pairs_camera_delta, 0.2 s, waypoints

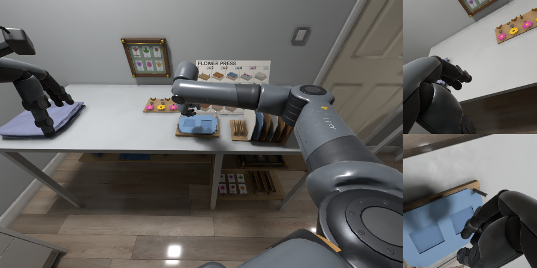R -27 -112 707, 47 4 88, -75 55 38, 13, tips 17 32 124, 25 62 125, 6 62 124, -13 40 67. L -317 -44 332, 0 73 69, 37 64 -67, 96, tips 17 13 122, 29 -106 123, 6 -107 125, -18 -107 121. Base. Head -22 43. Camera 552, 0 -73 -69

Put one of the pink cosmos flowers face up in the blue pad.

R: position x=+0 y=+0 z=+0 rotation rx=+0.0 ry=+0.0 rz=-0.1 grip=+1 thumb thumb_x=-1 thumb_y=-1 thumb_z=-1 index index_x=+0 index_y=+1 index_z=+0 middle middle_x=+0 middle_y=+1 middle_z=-1 ring ring_x=+0 ring_y=+0 ring_z=+0 | L: position x=+1 y=-1 z=+1 | base forward=+16 left=+0 turn_left=+1.1
